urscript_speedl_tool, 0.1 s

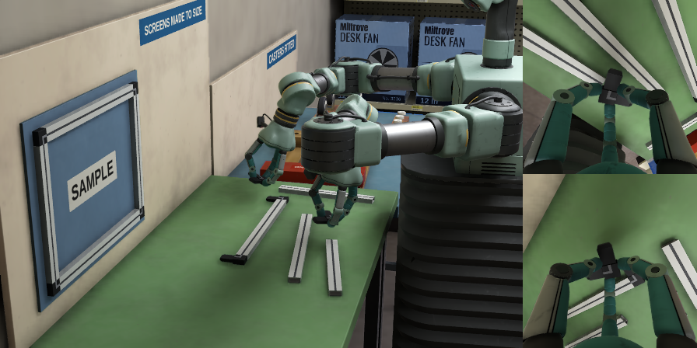R 0 667 1952, -36 93 -1, 93 36 5, 25, tips 0 -21 146, 18 10 146, -18 10 146. L 151 666 1682, -19 98 9, -88 -20 43, 25, tips 0 20 146, 19 -10 146, -18 -11 146. Base. Camera 1581, 0 32 95, 100 0 0

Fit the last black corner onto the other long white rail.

speedl(in_tool([-0.087, 0.089, -0.025, -0.17, -0.05, -0.52]), a=5) # right
rq_move(236) # right
set_thumb([0.000, 0.000, 0.000]) # right
set_index([0.000, 0.000, 0.000]) # right
set_middle([0.000, 0.000, 0.000]) # right
speedl(in_tool([0.234, -0.044, 0.015, 0.02, 0.18, 0.41]), a=5) # left
rq_move(236) # left
set_thumb([0.000, 0.000, 0.000]) # left
set_index([0.000, 0.000, 0.000]) # left
set_middle([0.000, 0.000, 0.000]) # left
set_base([0.000, 0.000, 0.00])
